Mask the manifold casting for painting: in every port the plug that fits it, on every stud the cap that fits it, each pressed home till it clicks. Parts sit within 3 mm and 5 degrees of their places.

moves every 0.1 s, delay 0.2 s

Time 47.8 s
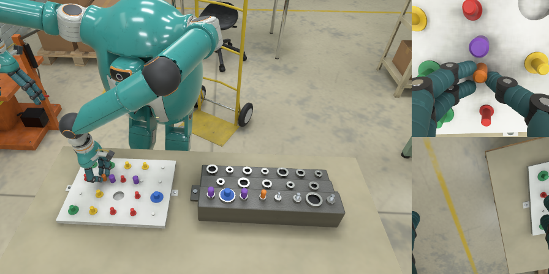C543 R355636445500600500597500477126t500425646i512574647m488574647e308588503 L413695415508599507476509403007t500513646i512488647m488489646e473600412

L500493500t500499500m500500499
L501486500500501500500t500493497i500505498m500503498
L504479499500502500500t500488495i500509497m500506497
L519475495500502500500t500486494i500512495m500509496
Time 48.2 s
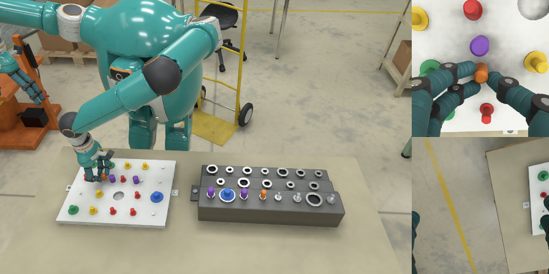C543 R355636445500600500597500477126t500425646i512574647m488574647e308588503 L413693415508599507476509403007t500514645i512487647m488493646e473598412

L536476492500502500500i500513495e534476496
L547480489500503500500t500490496i500514494e543477497
L552485488501503499500i500515494
L553487488501503499500
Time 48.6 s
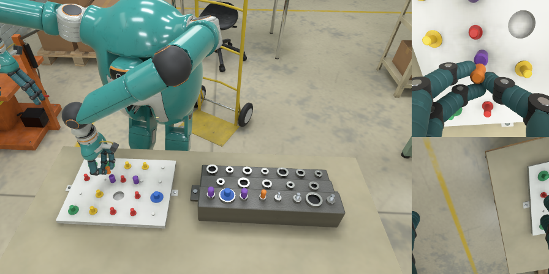C543 R355636445500600500597500477126t500425646i512574647m488574647e308588503 L424683413508599506473508404000t500509644i512487647m488500643e487588411

L553488488
L553488488500502500500
L553488488500503499500
L553488488500503499500
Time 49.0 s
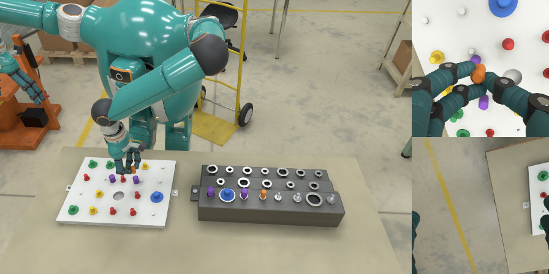C543 R355636445500600500597500477126t500425646i512574647m488574647e308588503 L446677407508599507469509405000t500509644i512487647m488500643e510583412

L553488489501503499500e546492517
L554488489501503499500e544493520
L552488488500502500500e542496522
L553488488500502500500e540498524
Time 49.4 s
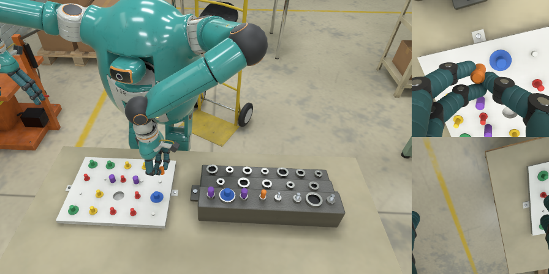C543 R355636445500600500597500477126t500425646i512574647m488574647e308588503 L470672402509599506464509407000t500509644i512487647m488500643e531580419

L553489488500503499500
L554491488500503499500
L554494488500502499500
L554497488500502499500
